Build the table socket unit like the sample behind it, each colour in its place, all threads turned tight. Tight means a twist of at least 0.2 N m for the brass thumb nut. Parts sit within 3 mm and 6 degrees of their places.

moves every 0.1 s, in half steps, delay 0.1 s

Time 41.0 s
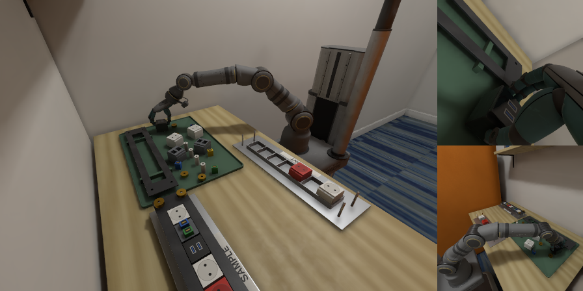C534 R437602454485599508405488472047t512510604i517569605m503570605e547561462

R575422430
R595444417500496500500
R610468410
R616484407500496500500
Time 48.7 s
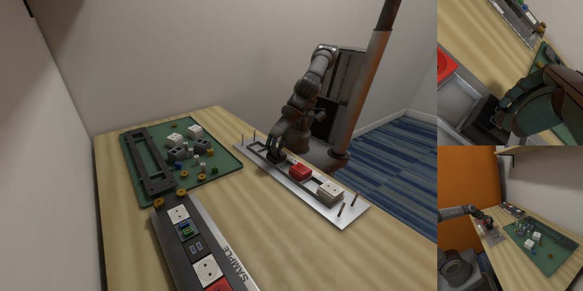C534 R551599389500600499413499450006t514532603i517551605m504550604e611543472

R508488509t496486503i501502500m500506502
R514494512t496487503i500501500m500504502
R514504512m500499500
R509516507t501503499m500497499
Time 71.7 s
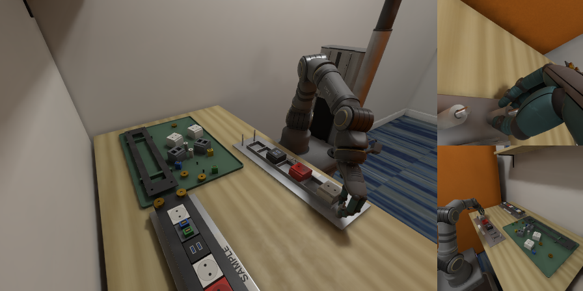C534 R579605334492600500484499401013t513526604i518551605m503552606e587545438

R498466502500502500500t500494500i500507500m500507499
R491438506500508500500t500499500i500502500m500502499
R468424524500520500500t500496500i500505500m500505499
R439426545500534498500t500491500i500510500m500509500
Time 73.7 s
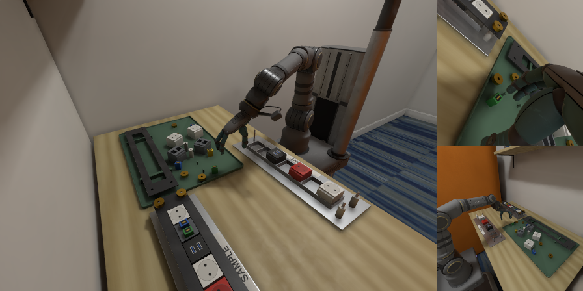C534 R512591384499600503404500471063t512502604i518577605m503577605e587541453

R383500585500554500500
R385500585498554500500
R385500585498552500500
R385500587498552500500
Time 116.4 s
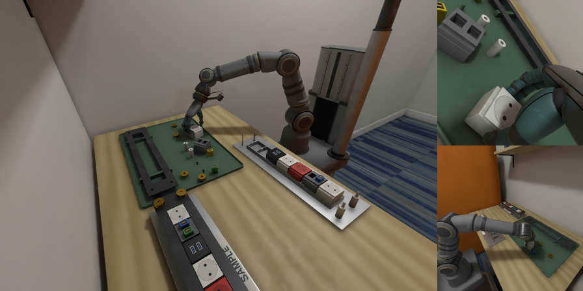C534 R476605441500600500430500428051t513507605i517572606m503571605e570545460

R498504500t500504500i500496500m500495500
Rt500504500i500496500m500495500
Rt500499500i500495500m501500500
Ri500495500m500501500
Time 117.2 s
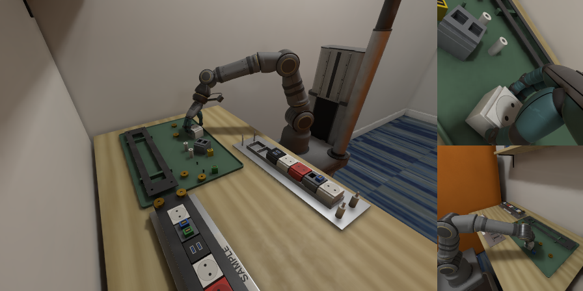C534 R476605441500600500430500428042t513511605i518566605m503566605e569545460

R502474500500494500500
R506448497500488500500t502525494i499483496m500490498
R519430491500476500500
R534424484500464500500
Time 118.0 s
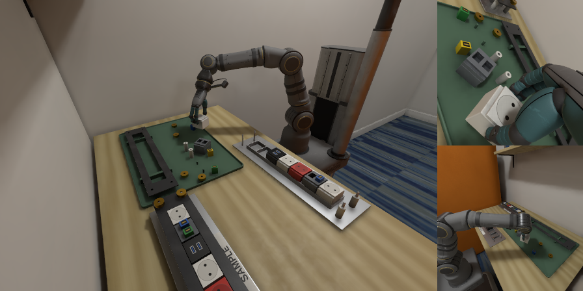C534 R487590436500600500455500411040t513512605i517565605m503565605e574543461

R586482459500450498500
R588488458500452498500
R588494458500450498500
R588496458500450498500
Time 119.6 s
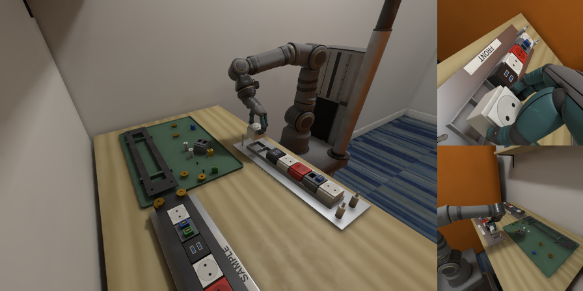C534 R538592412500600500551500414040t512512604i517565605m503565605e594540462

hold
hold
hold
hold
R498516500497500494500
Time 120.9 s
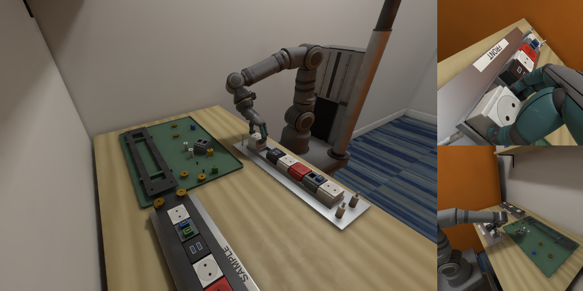C534 R538601412507600497553493415040t512512604i517565605m503565605e590540460

R494502503500500502500
R496502501501500506500
R500504500503500508500
R502506500504500510500
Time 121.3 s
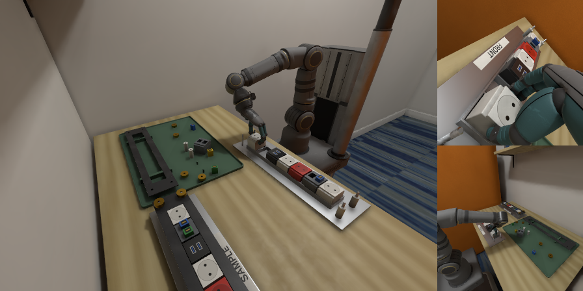C534 R538601412506600497553494415040t513513604i517565605m503566605e589540460

R502506500504500510500
R504506499504500510500
R504506499503500508500
hold
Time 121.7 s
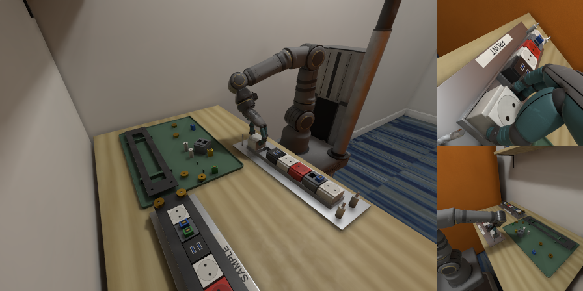C534 R538602412501600499553498415040t512512604i517565605m503565605e592540461

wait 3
R500504500t501513498i500492499m500495499
Rt500501500i500500501m500499500
R500502500t500499500i500501500m500501500
Rt500499500i500502500m500502500
Rt500499500m500502500
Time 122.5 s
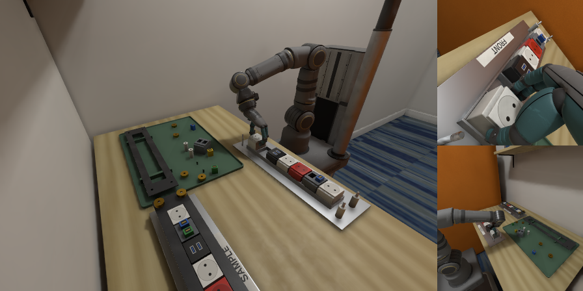C534 R538602412499600499553500415044t512510604i517566606m503567605e593540461

R498496500t500498500i500503500m500503500
R498486500t501494500i500506500m500505500
R498476500t501495500i500505500
R500468500t500498500
R500468500t500504500i501497500m501497500
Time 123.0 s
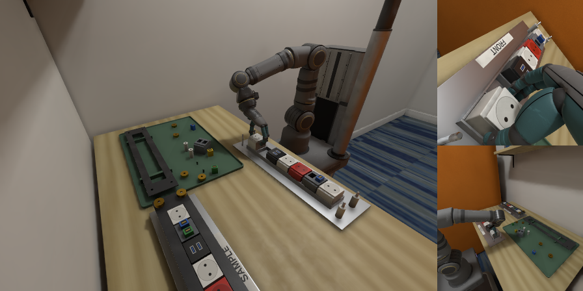C534 R538600412500600499553500415055t513505605i517572605m503572605e593540461

R503476495t500510500i501491500m501490500
R505486491502500498500t500512500i500488500m500488500
R505494491t500512500i500488500m500488500
Rt500511500i500488500m500488500
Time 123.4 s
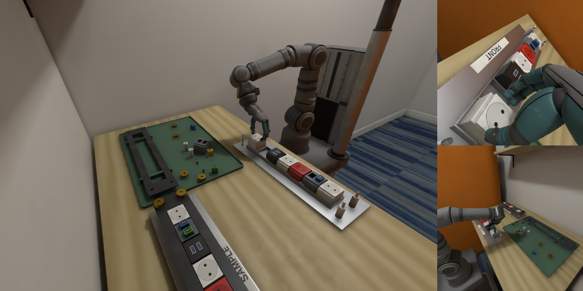C534 R539596411500600500553500415039t513513605i518565605m504564605e594540462

R500504498t500510500i500494500m500495500
R500508498t500503500i500494500m500495500
R498516500t500504500
R498524500t501508498i500493498m500497499
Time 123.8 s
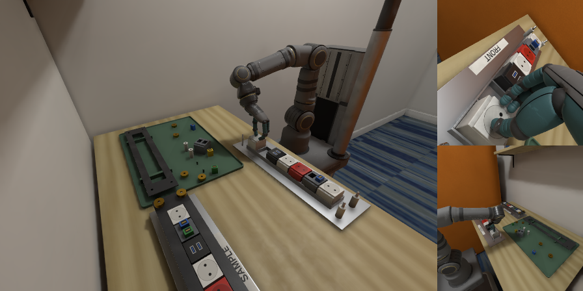C534 R539596410500600500553500415018t513524605i518554606m503554605e594540461

R498532500t503525490i499483493m500492496
R498538500t504536481i499475488m500489495
R494540501t503526486i499479490m500492496
R489540508t501507497i500483493m500498499
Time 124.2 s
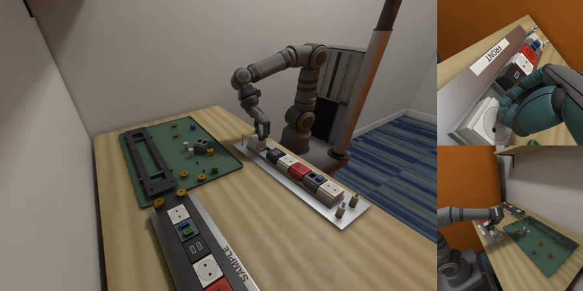C534 R541598410501600500554499416000t515544597i517551604m503546602e593540461

R487534508t498480509i501501501m500509504
Ri501500502m500509505
R492516512i499500502m500508504
R491504510t498484505i500498501m500507504
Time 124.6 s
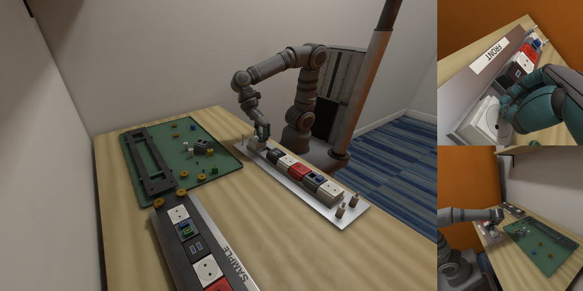C534 R540600409501600498553498415000t514541600i518554605m503547602e593540461

R491502508t498481505m500507504
Rt498480506i500496500m500507504
Rt498479505i500494499
Rt498479504i500493498m500505502
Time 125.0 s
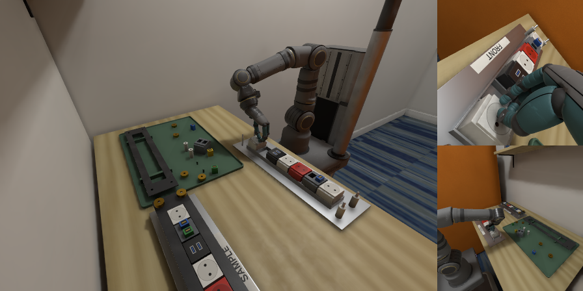C534 R540599410501600500553499415006t514535602i518555607m504552606e593540461

Rt498478504i500497499m500503501
R498500500500500500500t498478503i500501499
Rt498479503m500498499
Rt498480502i500502500m500496498
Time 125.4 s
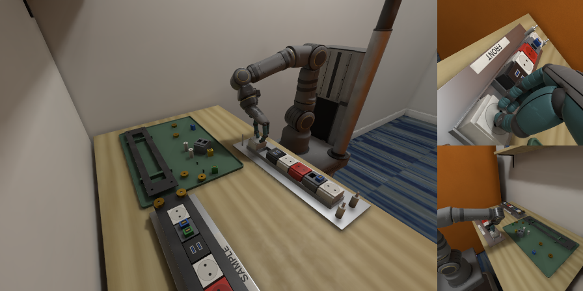C534 R540598410500600500553500415014t513527604i518550605m504556607e594540461

hold
Rt499488501
R493508505t499491501
R488506512t500493501
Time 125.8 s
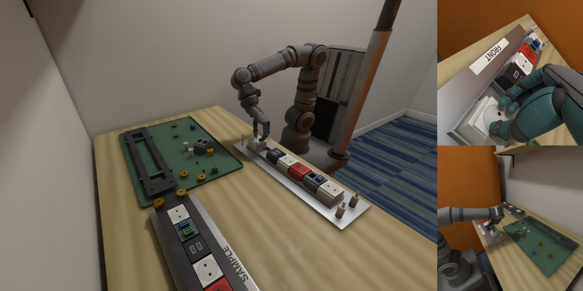C534 R540598410500600500553500415020t512519605i518552605m504552605e594540461

R483508519t500495501
R481514521t500496501
R483522521t499496501
R488532514t499496501
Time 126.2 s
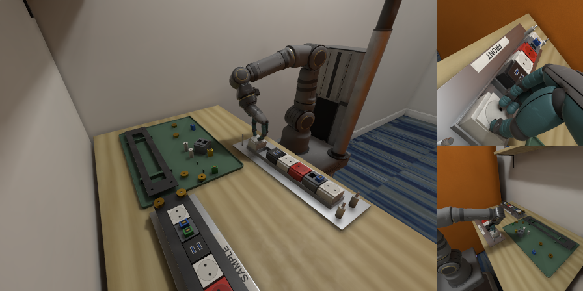C534 R538598412500600500553500415017t513522605i518552605m504552605e593540461

R491538508t499497501
R493542505t499497501
R492544503t499499501
R494542503t500499500m500501501
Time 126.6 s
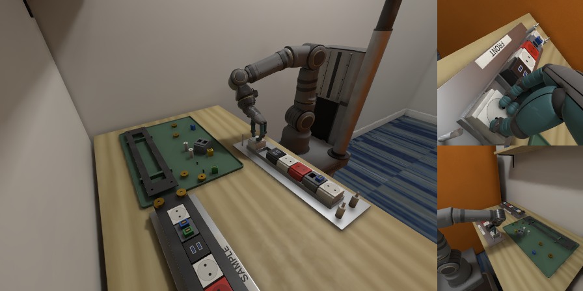C534 R538599413500600499553499415016t512523606i518551604m504551605e592540461

Rt499500500i499501501
R496502499500500500500t500500499
Rt500501499
Rt500502499
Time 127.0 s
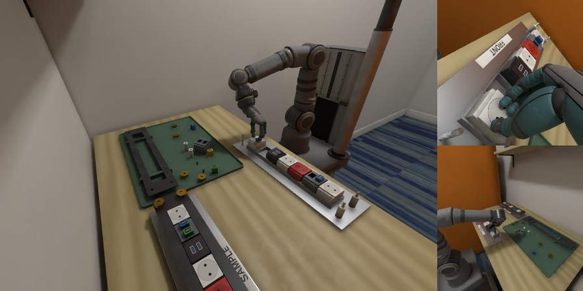C534 R538599413500600499553499415016t512523605i518551605m504551605e592540461

Rt500502500i500502502
Rt500503500
R498504500
R498512500502500500500i500503501
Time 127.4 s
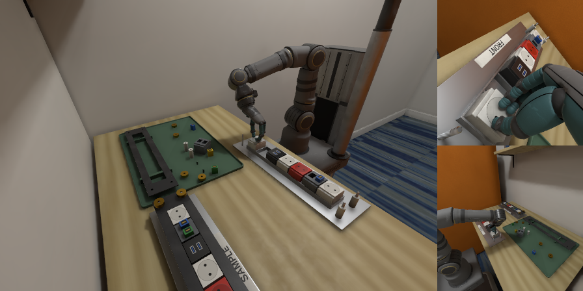C534 R537599413500600499553499415012t512526605i517550606m504552605e592540461

R498514502
R498506502i500504501
R494490501502504500500t500497500i501508501m500503500
R486470502500514500500t500491500i501515500m500508500
R472454501496526503500t500486500i501521499m500513500
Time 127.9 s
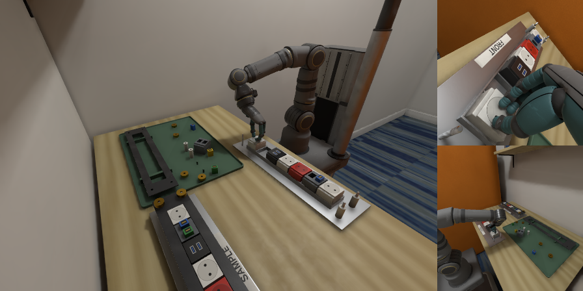C534 R537599413501600500552499415016t512525605i518554606m504554605e592540461

R452452502494536503500t500483500i500517499m500516500
R433464501492544503500t500482499i500514499m500518499
R421480501492548503500m500513500
R417490502492548503500
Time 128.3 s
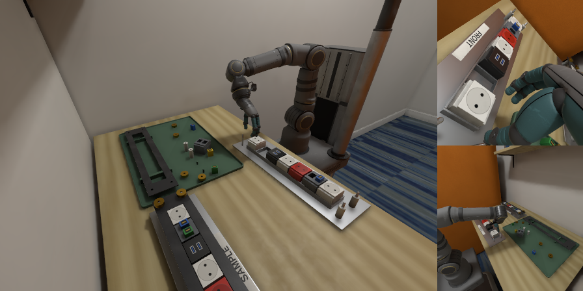C534 R528592413499600497532497405059t512504605i518576605m503575605e592540461

R415496502493550505500
R413498503493550505500
R413500501493550507500
R413500501495550507500
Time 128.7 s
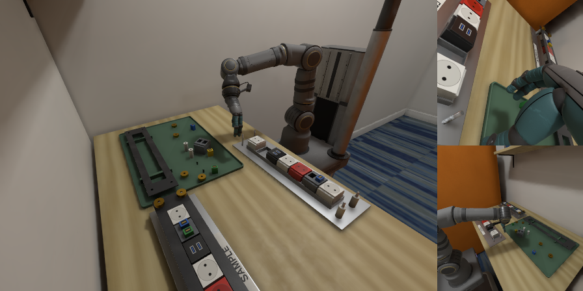C534 R514591413495600494505494400063t512502604i518577605m503577606e588540461

R413500501495550507500
R413500501495550507500
R413500501495550507500
R415502502495548509500
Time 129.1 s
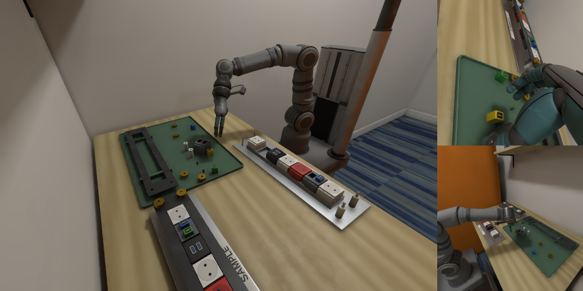C534 R502591413490599493481492402063t512502604i518577605m503577606e585541460

R419508502495548509500
R431512502497542509500
R455510500
R478506500499516504500
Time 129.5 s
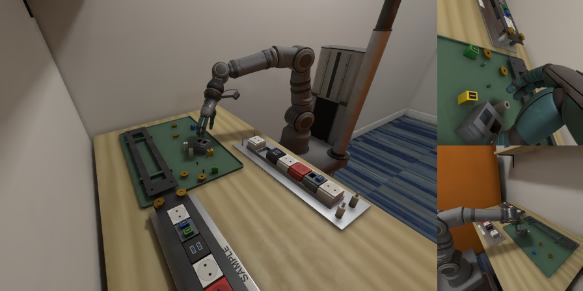C534 R489592414484599495457488411063t512502604i518577605m503577606e581541459

hold
hold
R498500500500500500500
hold
hold
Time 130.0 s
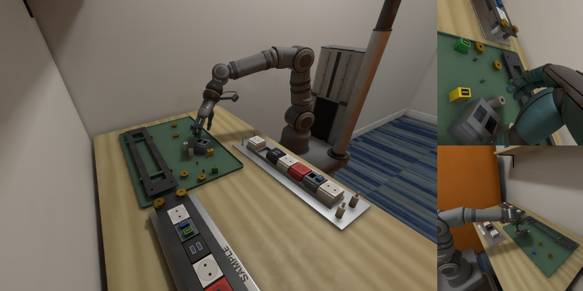C534 R488593414483598495454488412063t512502604i518577605m503577606e581541459

hold
R500518500
R498538498500498500500
R496552499
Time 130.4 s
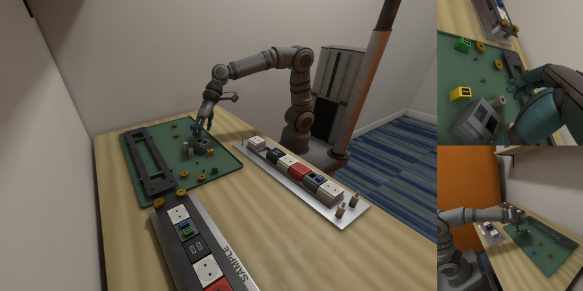C534 R488595414484599495455488412063t512502604i518577605m503577606e580542459

R491556497
R493550497
R494542499t500505500i500496500m500498499
R496528499t500507500i500493500m500495499
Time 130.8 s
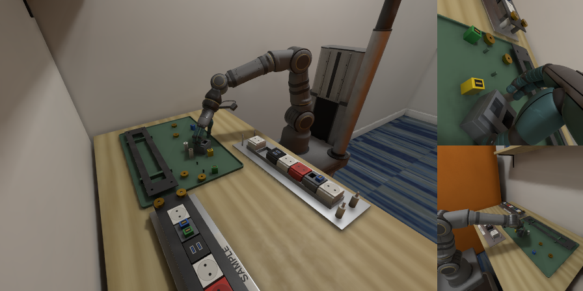C534 R487602413484598495455488411063t512502604i518577605m503577606e578542458

R496518499t500507500m500495500
Rt500506500i500494500m500495500
Rt500505500i500494500m500495500
Rt500500501i500499500m500495500
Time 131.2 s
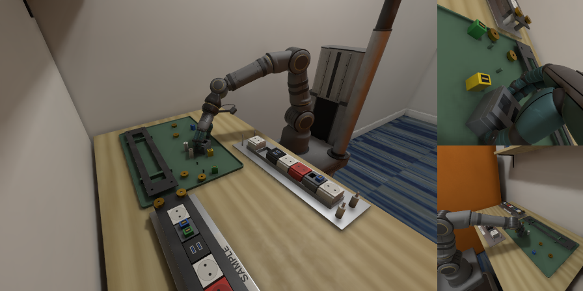C534 R487605413483598495455488411050t512508604i518570605m504571605e577542458

Rt501504500i499497500m500499500
Rt501512499i499493500m500498500
Rt502521497i499488499m500495499
Rt502522497i500486499m500493499
Rt501522496i500485498m500492499
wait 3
Re500500490
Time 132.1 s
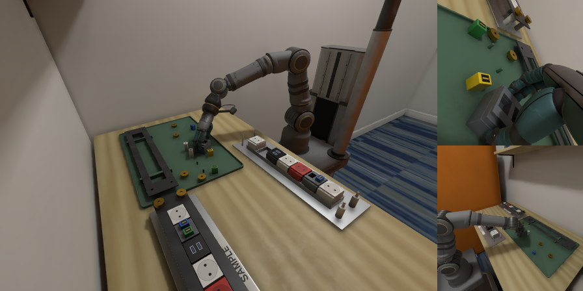C534 R487605413483598495455488411047t512510604i518569605m503570605e577542458

hold
R494486499500504500500
R489464498500510500500
R477436484500522500500
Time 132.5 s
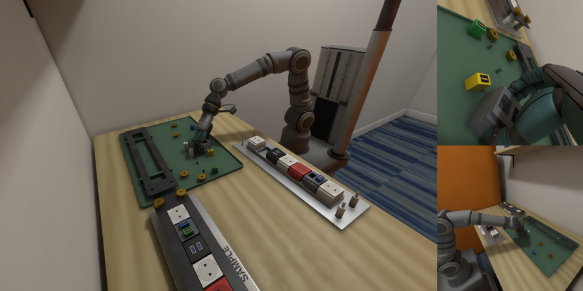C534 R486604413484599495453488412047t512510604i518569605m503570605e577542457

R470416467500534500500
R486418442500540500500
R519430420500542500500
R562450414500538502500
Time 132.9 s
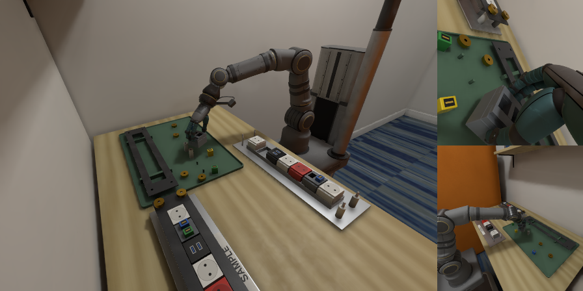C534 R483593407484599498440489421047t512510604i518569605m503570605e578542455

R596468419498534502500
R619482437498528502500
R630492453498522500500
R637496472500518500500
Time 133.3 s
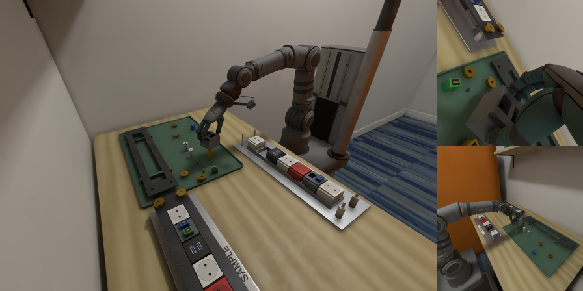C534 R498588395483599501427488433047t512510604i518569605m503570605e586541457

R640498488500516500500e568500567
R643498504500514500500
R641498516500514500500
R639502529500514500500
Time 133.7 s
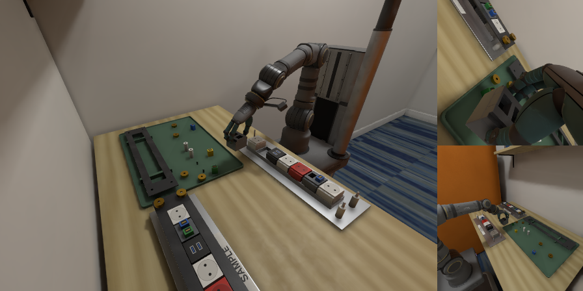C534 R521588393483598502422488439047t512510604i518569605m503570605e598540467

R634506538500514500500
R611520542500512498500
R580536541
R546538531502506498500
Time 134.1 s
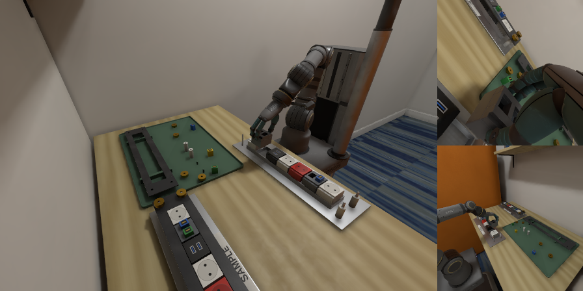C534 R541589398482598503418487445047t512510604i518569605m503570605e610544479

hold
hold
R500504502
hold
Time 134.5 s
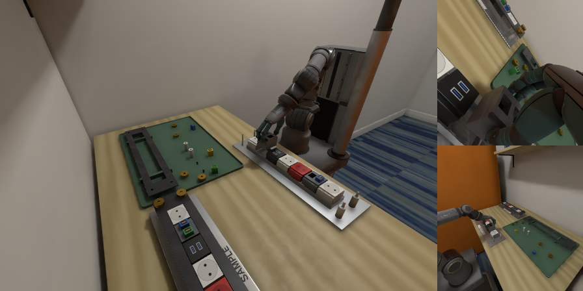C534 R545593401483598504417488446047t512510604i518569605m503570605e614546483

hold
R498518498499502494500
R498532498498502488500
R496538499496502487500
R496530499496502487500
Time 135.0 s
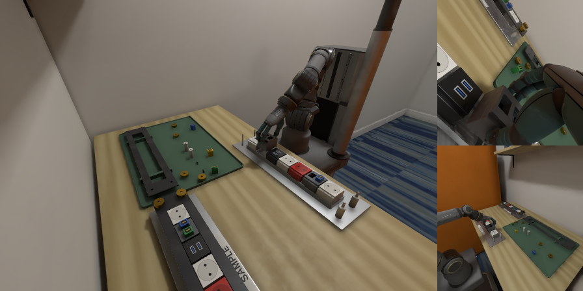C534 R546596401485599504416490447047t512510604i518569605m503570605e613546482

R496522501496502490500
R496516501
R492510501499500496500
R490504504
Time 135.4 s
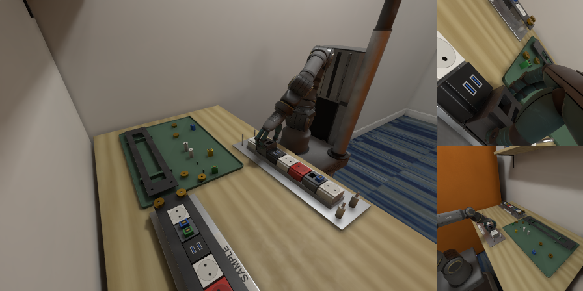C534 R545600401491600502415494448047t512510604i518569605m503570605e612545482

R490502504500500500500
R494502503500500502500
R496504501501500506500
R500506500503500508500
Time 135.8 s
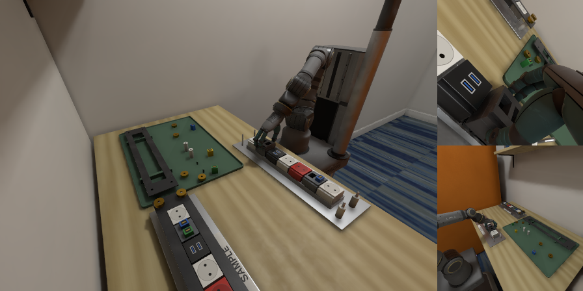C534 R545601401492600502415494448047t512510604i518569605m503570605e612545481

R502508498504500510500
R502510498504500510500
R502510498503500508500
R504508497503500508500
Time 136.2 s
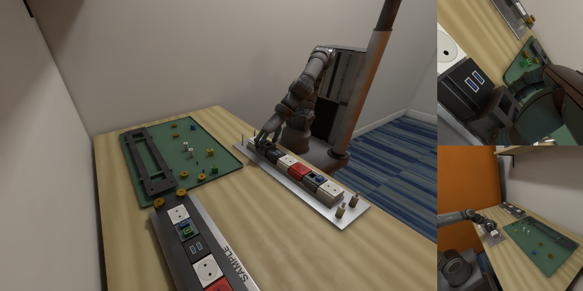C534 R545602401487599504415491448047t512510604i518569605m503570605e613545481

R502510498
R502510500
R500510500
R500510500
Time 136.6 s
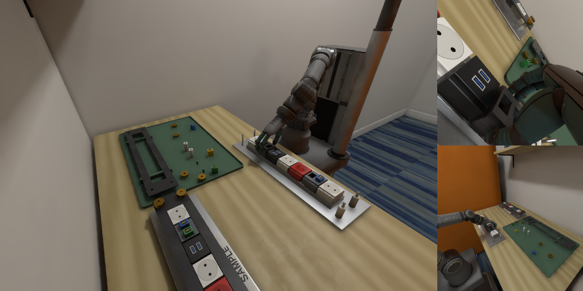C534 R545604401484599505415489448047t512510604i518569605m503570605e614545480

hold
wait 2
R498500500t502517498i499489499m500495499
Rt501506500i500496500m500498500
R498498500t500499500i500501500m500501500
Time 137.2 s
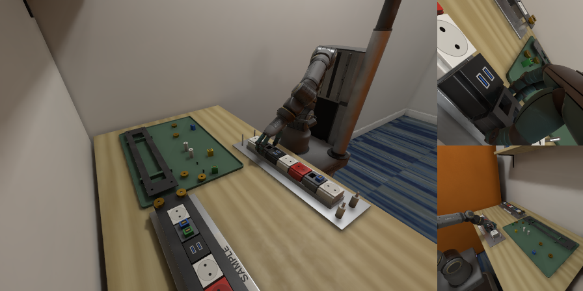C534 R546605401484599505415489448049t512508604i518570605m503571605e614545480

Rt500499500i500501500m500501500
R498498500t500499500i500502500m500502500
R498492500t500498500i500502500m500502500
R496468501t500494500i500505500m500505500
R486444500500504498500
R454430502497508494500t500496500m500502500
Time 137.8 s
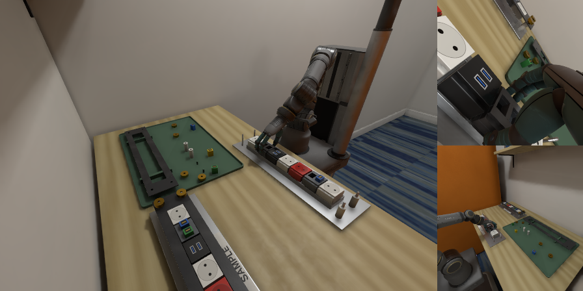C534 R545603401484599505416489448055t512506605i518573605m503574605e614546480

R417432504496514490500t500499500
R383450506496516489500
R364470509496518489500t501503500i500497500m500497500
R354486511496520489500t501508500i500491500m500492500
